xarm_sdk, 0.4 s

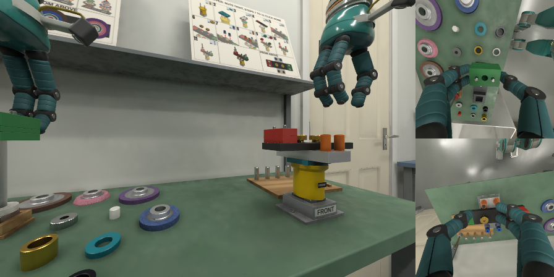R 347 -346 234, 1 0 -100, 8 100 0, 40, tips 0 -29 146, 12 28 147, -12 28 147. L 398 139 182, 0 0 -100, -100 -8 0, 46, tips 0 32 145, 12 -31 146, -12 -31 147. Base. Head -18 0. Camera 185 -28 159, 95 -31 0, -31 -95 0
right.set_servo_cartesian([346.8, -345.8, 234.4, 179.8, 0.3, 175.3])
right.set_gripper_position(268)
right.move_thumb(0.0, -29.2, 146.0)
right.move_index(11.5, 27.6, 147.3)
right.move_middle(-11.5, 27.6, 146.9)
left.set_servo_cartesian([398.2, 139.1, 181.9, -179.8, 0.2, -85.7])
left.set_gripper_position(312)
left.move_thumb(0.0, 32.0, 145.1)
left.move_index(11.5, -31.4, 146.5)
left.move_middle(-11.5, -31.3, 146.5)
base.move(0.0, 0.0, 0.0)
head.move(-18.0, 0.1)

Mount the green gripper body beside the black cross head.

right.set_servo_cartesian([346.7, -345.8, 234.6, 179.7, 0.4, 175.3])
right.set_gripper_position(270)
right.move_thumb(0.0, -28.8, 146.1)
right.move_index(11.5, 27.7, 147.2)
right.move_middle(-11.5, 27.9, 146.8)
left.set_servo_cartesian([398.9, 25.9, 204.1, -179.6, -0.5, -87.8])
left.set_gripper_position(212)
left.move_thumb(0.0, 12.5, 140.3)
left.move_index(11.5, -15.6, 143.3)
left.move_middle(-11.5, -15.5, 143.4)
base.move(0.0, -0.1, 0.0)
head.move(-17.9, 0.1)
